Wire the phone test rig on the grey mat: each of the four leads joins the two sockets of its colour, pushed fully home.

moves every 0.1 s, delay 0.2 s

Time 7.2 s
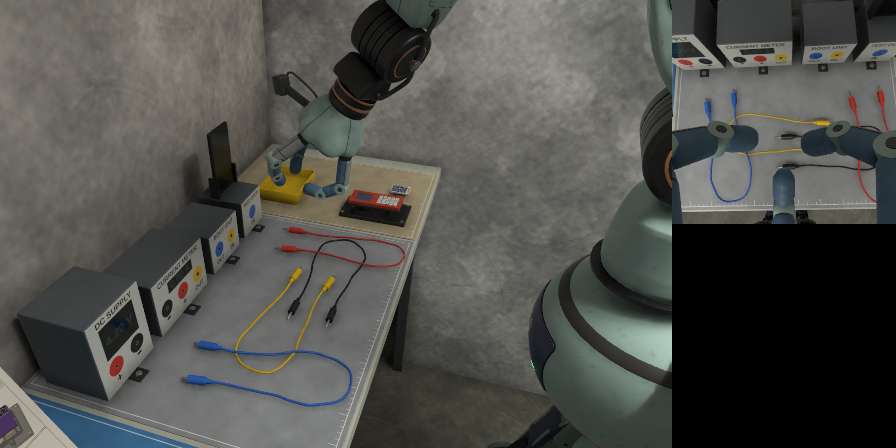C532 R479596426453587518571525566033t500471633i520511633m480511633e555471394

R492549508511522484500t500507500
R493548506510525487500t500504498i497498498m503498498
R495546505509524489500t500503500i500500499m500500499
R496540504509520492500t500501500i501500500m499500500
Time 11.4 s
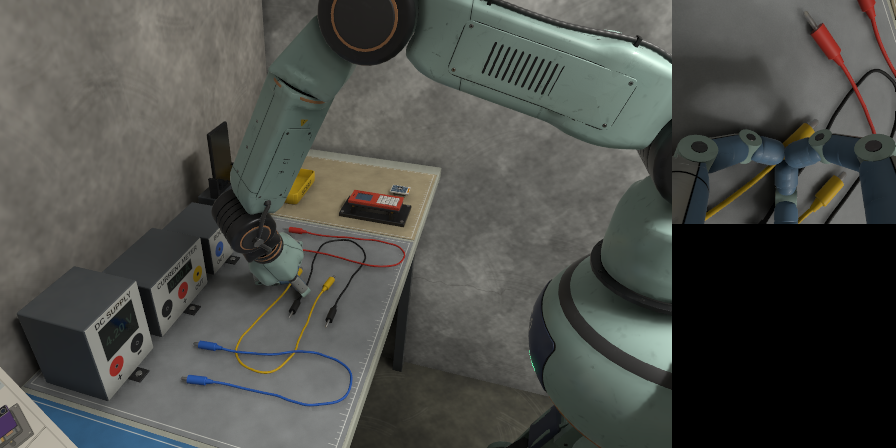C532 R476656444522584550596472505002t500492633i507504629m492507633e505528403

R500496501
R501492501
R501489500t500505497i500500501m506494495
R500486500
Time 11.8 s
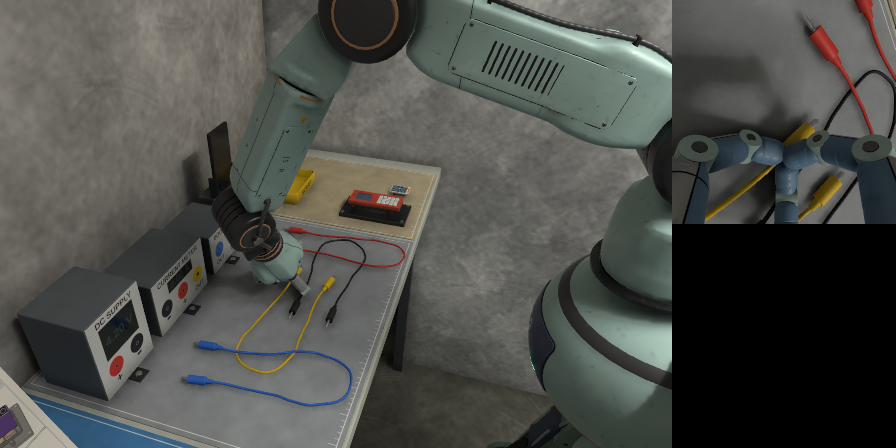C532 R476655445522584550596472505001t500492633i507504629m492507633e506528403

R500485500
R500490500i499499500
hold
R500500500
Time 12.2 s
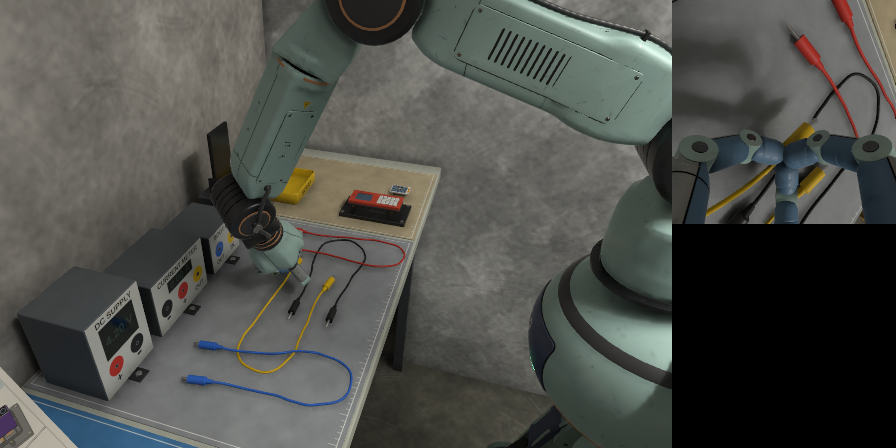C532 R476649445521584550596473505002t500492633i507504629m492507633e507522402

hold
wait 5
R499496501503492500500
R498493502506484499500
R497492502507479499500
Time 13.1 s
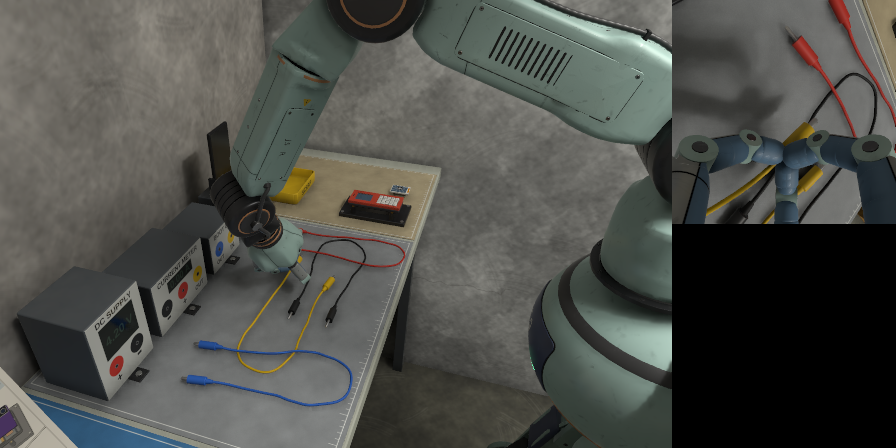C532 R476649445521584551596473506002t500492633i507504629m492507633e508522402

R497492504507477500500
R496494506506476500500
R495496507504475500500
R495497508502475500500
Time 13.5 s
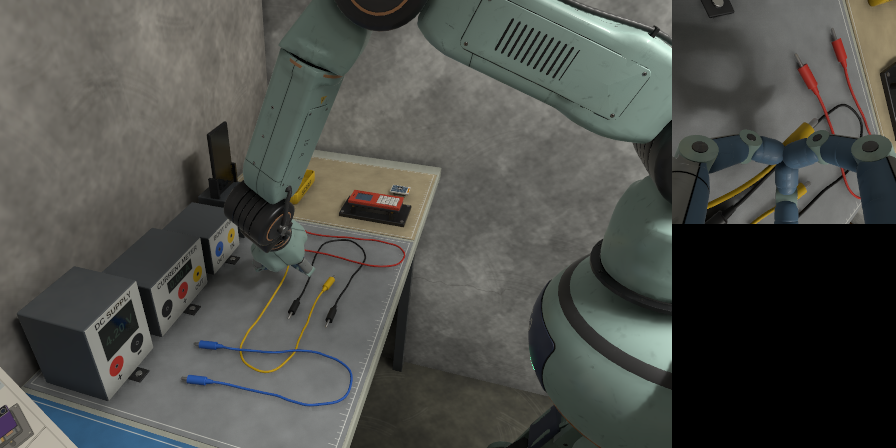C532 R474645447503578563590470533002t500492633i507504629m492507633e509517400

R494498508500475501500
R493499509499475502500
R493501510498475501500
R493501510497475501500
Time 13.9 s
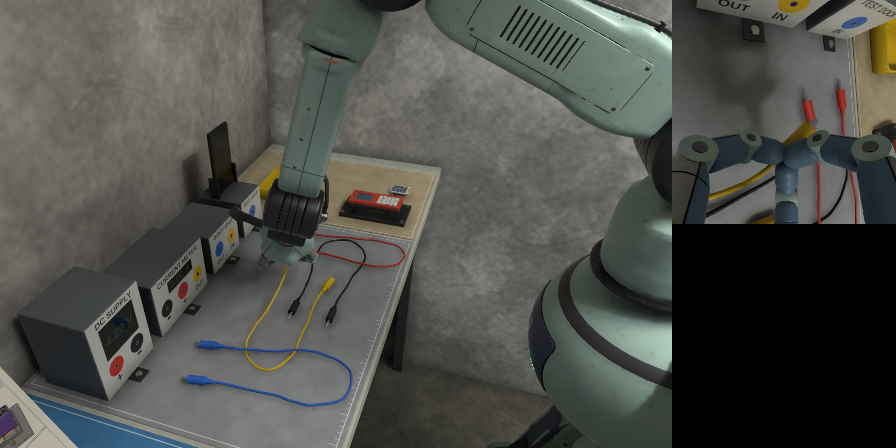C532 R471644451479576561572469562002t500492633i507504629m492507633e512514405

R492501509496476501500t500506496i498499499m508493494
R492502509495477500500t500507495i497498498m508493493
R491502509496476499500m509492493
R490502510498476498500
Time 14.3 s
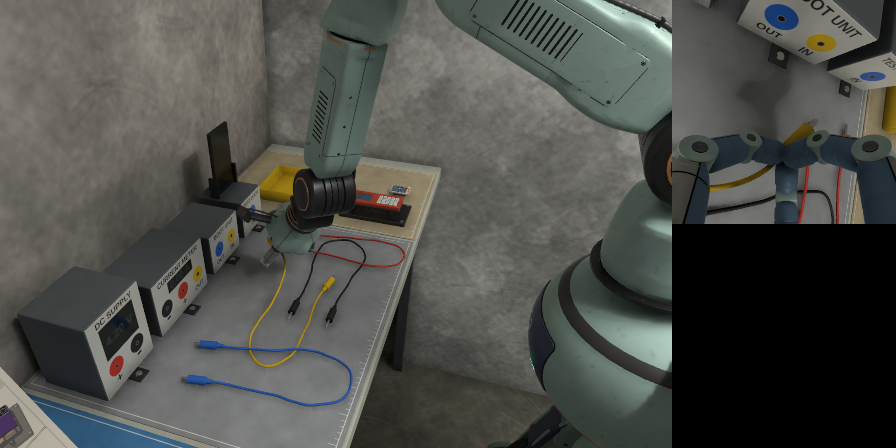C532 R467644454459578547546474585001t500492633i507504629m492507633e517512415

R489503509499476498500i497498498
R488503509500476497500t500506496i498499499m507493494
R488503508502477496500t500507495i497498498m508493493
R488503507503482497500t500506496i498499499m507493494
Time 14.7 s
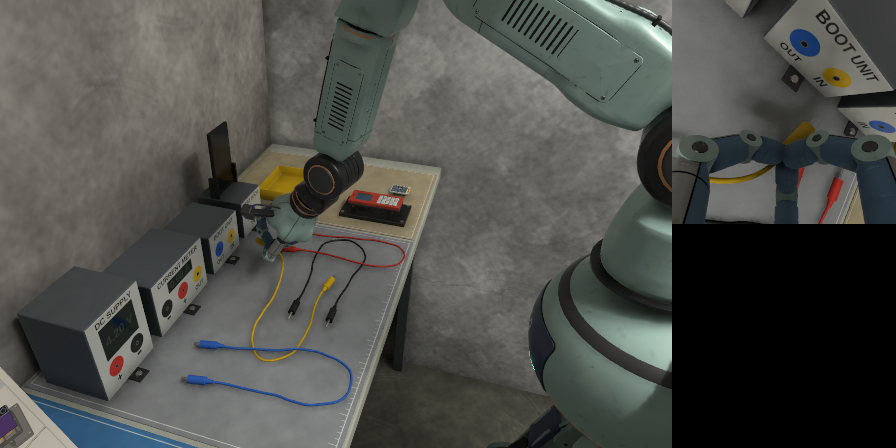C532 R462646458448581528513476596001t500492633i507504629m493507633e521514423

R488503506503488499500i499499500m506494495
R491501503502494500500
hold
hold
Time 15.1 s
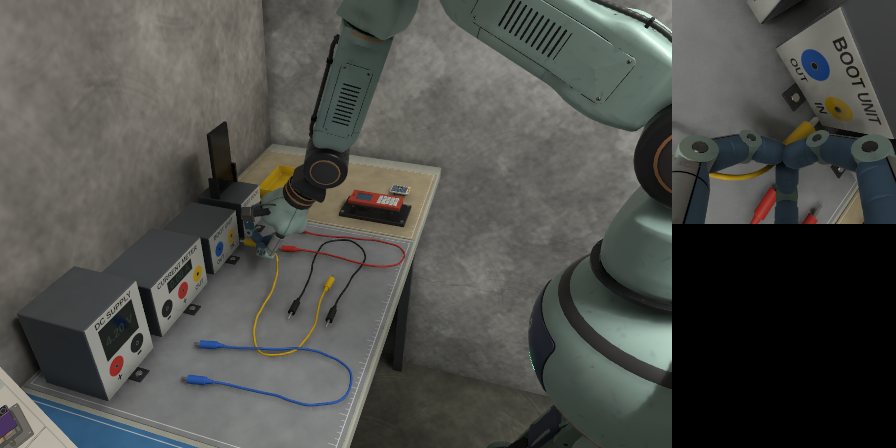C532 R457647461446582519490472595001t500492633i507504629m493507634e521517426

hold
hold
hold
hold
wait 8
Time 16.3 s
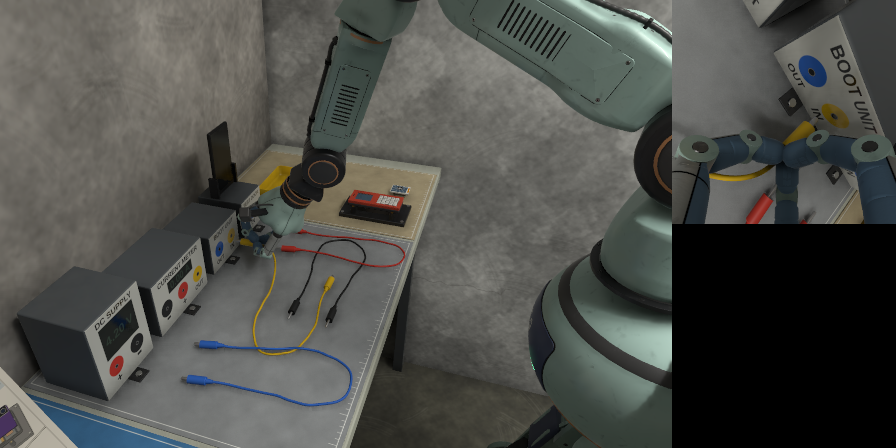C532 R456647460446582519490471595001t500492633i507504630m493507634e521517426

R498500504
R496500507500501499500
R495500509500502499500
R495500508
R498500505500501500500
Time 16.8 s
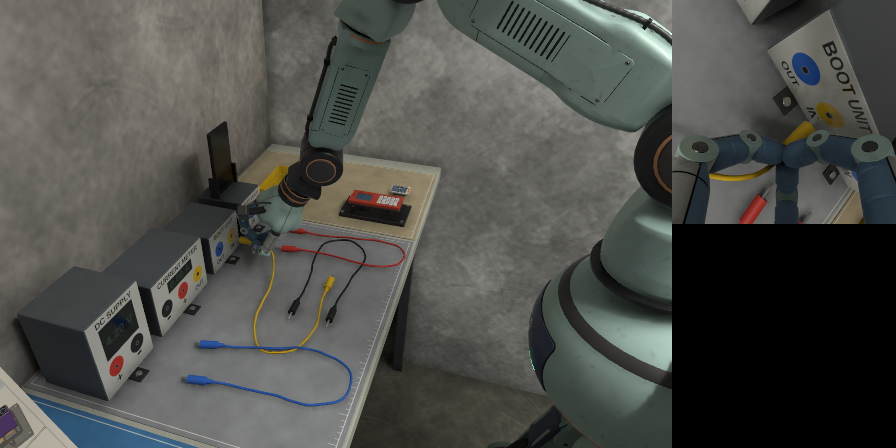C532 R455647462446582519491472595001t500492633i507504630m493507634e521517427

hold
hold
hold
R499500500
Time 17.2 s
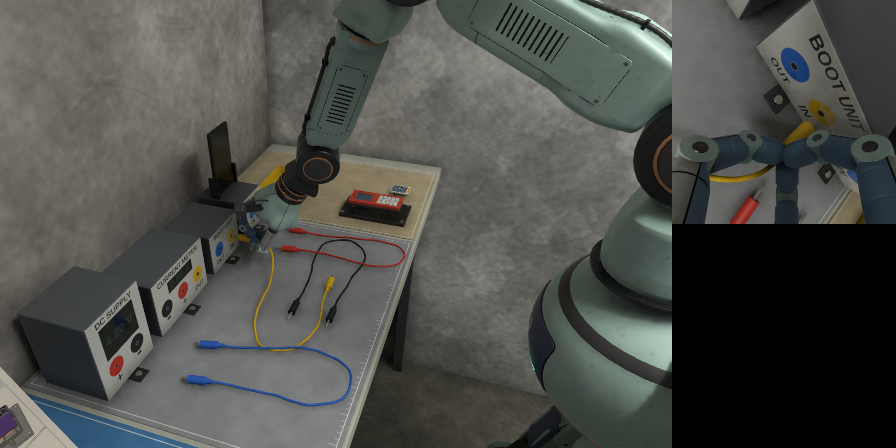C532 R454647464447582520492472596001t500492633i507504630m493507634e521518427

hold
R500500500
hold
hold
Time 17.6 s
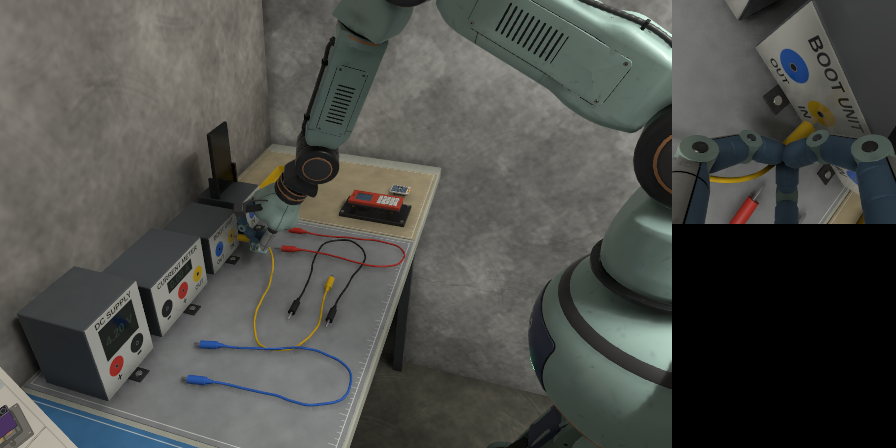C532 R454647464447582520492472596001t500492633i507504630m493507634e521518427

hold
hold
hold
hold
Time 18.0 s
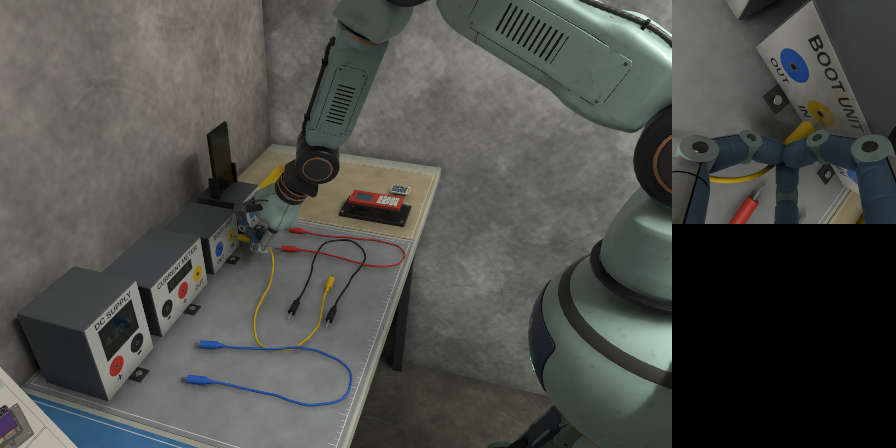C532 R454647464447582520492472596001t500492633i507504630m493507634e521518427

R498500500
R497500501
R497500501
R497500501
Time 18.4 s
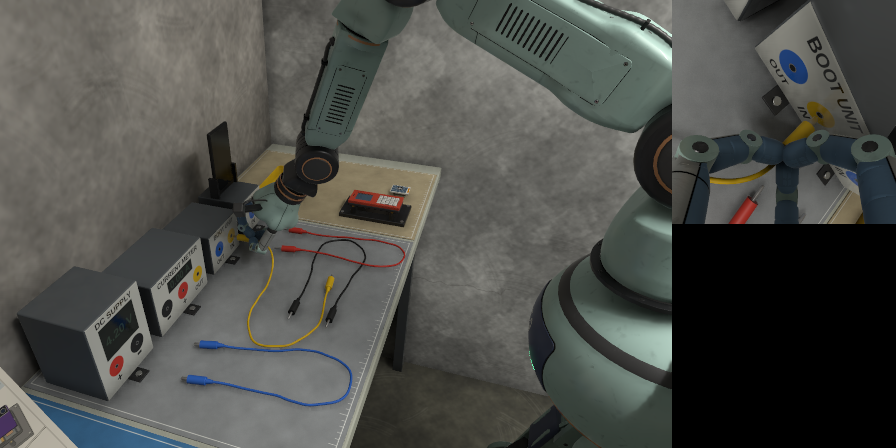C532 R454647464447582520492471595001t500492633i507504630m493507634e521518427

R497500501
R496500501
hold
hold
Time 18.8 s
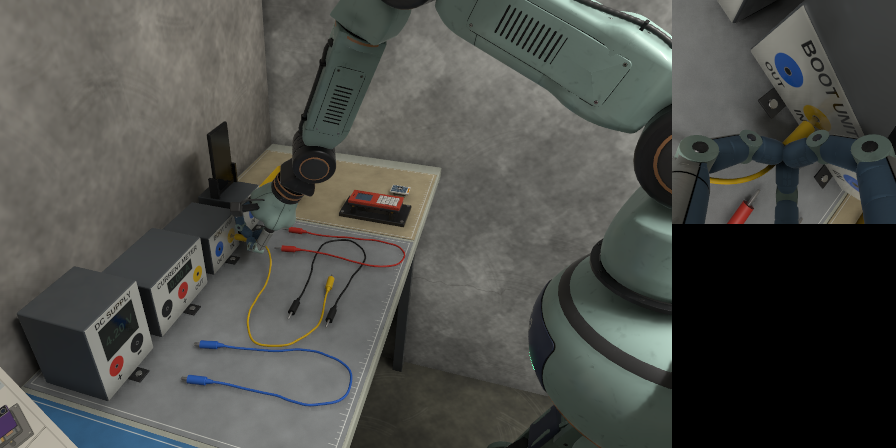C532 R453647465447582520492472596001t500492633i507504630m493507634e520519427

Rt500507496i497499499m508493494
Rt500507495i497498498m508492493
R498500500500500501500t500508495i496498498m509492492
R497500500501500504500
R496500500502500507500
R496501501503500509500
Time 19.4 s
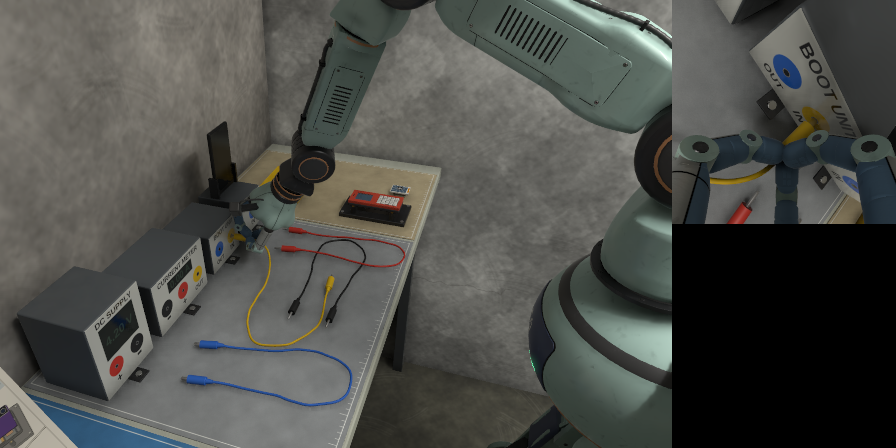C532 R452647465446582520492471595001t500492633i506504630m492507634e520519427

R495500502503500509500
R493500503503500509500
R491499503503500508500
R489499504502500505500
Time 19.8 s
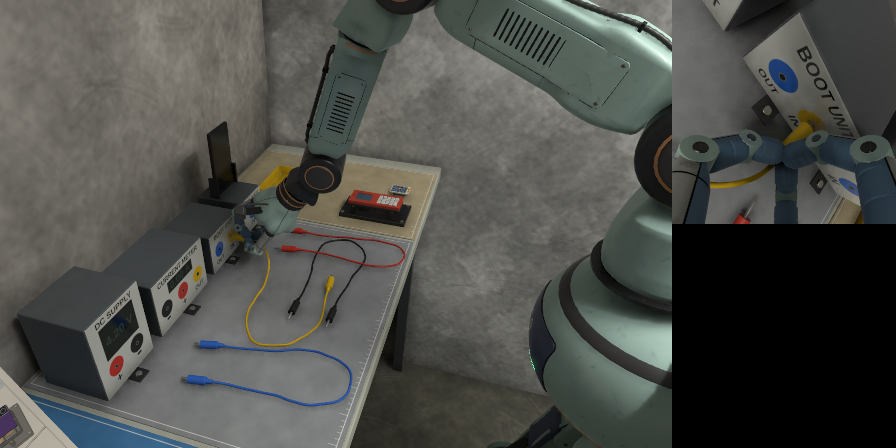C532 R451647465437574523496467594001t500492633i506504630m492507634e520522428

R487500505
R488500505
hold
R494500502
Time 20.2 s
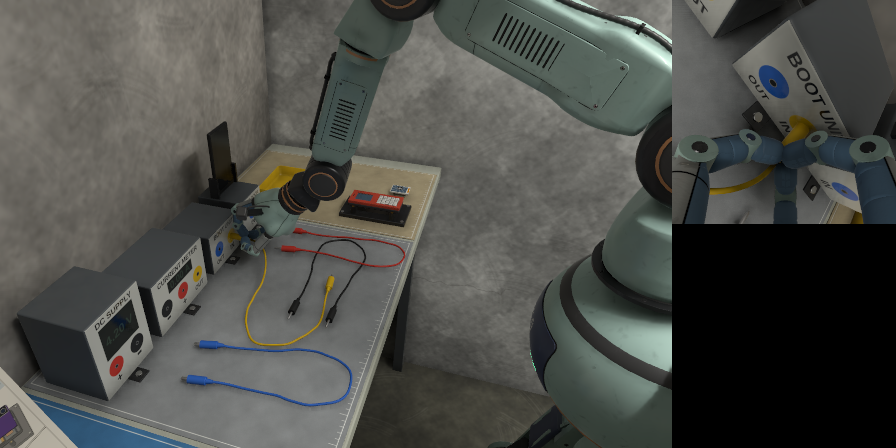C532 R450646465433570525498465594001t500491633i506504630m491507633e519523429

R496500501
R497500501
hold
hold
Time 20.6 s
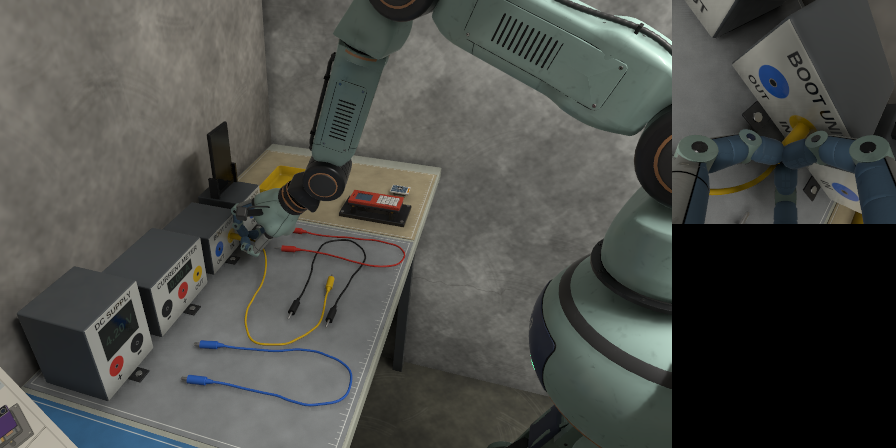C532 R450646465433570525498465594001t500492633i506504630m491507633e520523429

R498500501t500506496i498498498m509493493
R500499500t500500498i503501500m502497496
R507494496499500500500t500492499i509505502m495501498
R514488492499499499500t500489500i510506503m492503499
R520485486499495498500m492503500
R523486482500490497500m495502501
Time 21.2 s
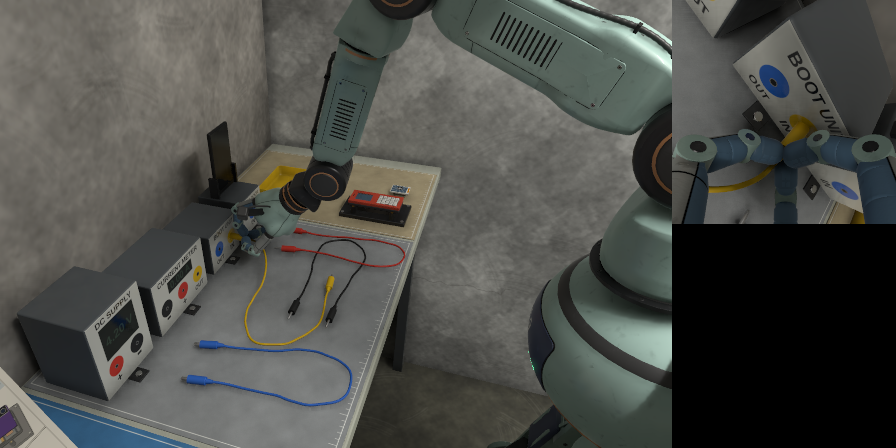C532 R452645464433570524498465594009t500488632i510506631m489507632e521519428

R521490482500484497500t500499500
R518493483501479498500i501500500
R516495484501476500500
R515497485500476500500
